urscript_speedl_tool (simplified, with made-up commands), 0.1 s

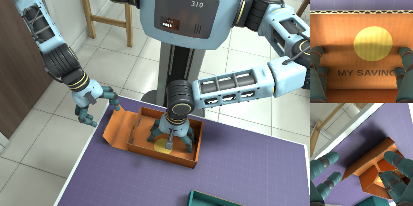R -134 613 401, 36 93 -9, 78 -24 58, 65, tips 19 -40 125, 19 41 125, -19 43 126, -19 -41 125. L 83 664 341, 0 100 0, -96 0 27, 112, tips 19 66 131, 19 -66 131, -19 -66 131, -19 66 131. Base. Camera 677, 4 81 59, 100 -5 0

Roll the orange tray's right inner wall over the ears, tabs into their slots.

right: speedl(in_tool([-0.030, 0.047, 0.033, -0.80, -0.40, 1.79]), a=5)
right: rq_move(108)
right: set_thumb([0.000, 0.000, 0.000])
right: set_index([0.000, 0.000, 0.000])
right: set_middle([0.000, 0.000, 0.000])
right: set_ring([0.000, 0.000, 0.000])
left: speedl(in_tool([0.000, 0.000, 0.000, 0.00, 0.00, 0.00]), a=5)
left: rq_move(25)
left: set_thumb([0.000, 0.000, 0.000])
left: set_index([0.000, 0.000, 0.000])
left: set_middle([0.000, 0.000, 0.000])
left: set_ring([0.000, 0.000, 0.000])
set_base([0.000, 0.000, 0.00])
